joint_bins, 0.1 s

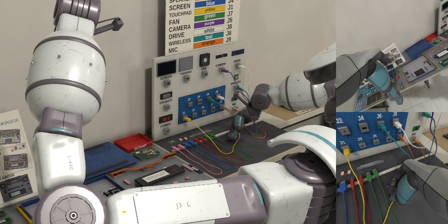R joints 119 59 -105 82 75 -47 85, 875 -421 11, 8 47 -88, 72 -64 -28, 0, tips 24 46 134, 28 64 134, 9 54 93. L joints 129 78 -55 110 86 -98 30, 608 461 482, 0 0 -100, -100 0 0, 119, tips 21 14 152, 30 -130 154, 6 -130 154. Torso joints 382. Base. Camera -397 959 887, 72 -58 -38, -63 -78 1

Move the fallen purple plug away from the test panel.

128 130 126 136 105 132 144 0 129 126 127 129 126 127 128 128 128 128 128 128 128 128 128 128 255 128 128 128 128 128 128 128 128 128 128 128 128 128
